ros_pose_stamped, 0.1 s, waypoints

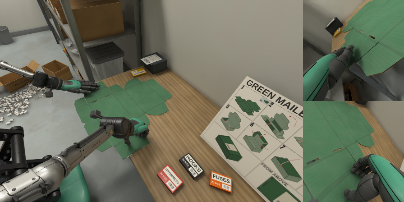R 538 -242 820, -8 -4 -100, 90 43 -9, 45, tips 15 17 124, 21 77 126, 4 78 126, -12 77 122, -28 79 109. L 439 177 767, 20 -1 -98, -97 12 -20, 31, tips 55 -104 74, 27 -143 97, 4 -155 100, -18 -145 98, -40 -124 84. Base. Camera 406 -568 1394, 40 58 -72, 83 -56 1
right_pose: {position: {x: 0.5377, y: -0.2422, z: 0.8203}, orientation: {x: -0.531, y: -0.846, z: 0.038, w: 0.021}}
right_gripper: {position: 0.0453}
right_thumb: {thumb_x: 0.0149, thumb_y: 0.0169, thumb_z: 0.1244}
right_index: {index_x: 0.0209, index_y: 0.0769, index_z: 0.1256}
right_middle: {middle_x: 0.0039, middle_y: 0.0776, middle_z: 0.1256}
right_ring: {ring_x: -0.0124, ring_y: 0.0770, ring_z: 0.1217}
right_little: {little_x: -0.0275, little_y: 0.0788, little_z: 0.1093}
left_pose: {position: {x: 0.4390, y: 0.1769, z: 0.7673}, orientation: {x: -0.658, y: 0.746, z: -0.073, w: 0.072}}
left_gripper: {position: 0.0306}
left_thumb: {thumb_x: 0.0555, thumb_y: -0.1035, thumb_z: 0.0742}
left_index: {index_x: 0.0270, index_y: -0.1434, index_z: 0.0973}
left_middle: {middle_x: 0.0044, middle_y: -0.1548, middle_z: 0.1002}
left_ring: {ring_x: -0.0179, ring_y: -0.1446, ring_z: 0.0981}
left_little: {little_x: -0.0397, little_y: -0.1241, little_z: 0.0840}
base: {forward: 0.0000, left: 0.0000, turn_left: 0.000}

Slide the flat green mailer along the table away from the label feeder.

right_pose: {position: {x: 0.5228, y: -0.2366, z: 0.8090}, orientation: {x: -0.533, y: -0.844, z: 0.046, w: 0.031}}
right_gripper: {position: 0.0474}
right_thumb: {thumb_x: 0.0150, thumb_y: 0.0168, thumb_z: 0.1244}
right_index: {index_x: 0.0254, index_y: 0.0808, index_z: 0.1264}
right_middle: {middle_x: 0.0029, middle_y: 0.0757, middle_z: 0.1257}
right_ring: {ring_x: -0.0124, ring_y: 0.0774, ring_z: 0.1217}
right_little: {little_x: -0.0274, little_y: 0.0791, little_z: 0.1093}
left_pose: {position: {x: 0.4386, y: 0.1840, z: 0.7541}, orientation: {x: -0.655, y: 0.753, z: -0.049, w: 0.046}}
left_gripper: {position: 0.0149}
left_thumb: {thumb_x: 0.0555, thumb_y: -0.1036, thumb_z: 0.0742}
left_index: {index_x: 0.0269, index_y: -0.1374, index_z: 0.1030}
left_middle: {middle_x: 0.0045, middle_y: -0.1394, middle_z: 0.1154}
left_ring: {ring_x: -0.0168, ring_y: -0.1407, ring_z: 0.1014}
left_little: {little_x: -0.0397, little_y: -0.1231, little_z: 0.0845}
base: {forward: 0.0005, left: -0.0002, turn_left: -0.001}
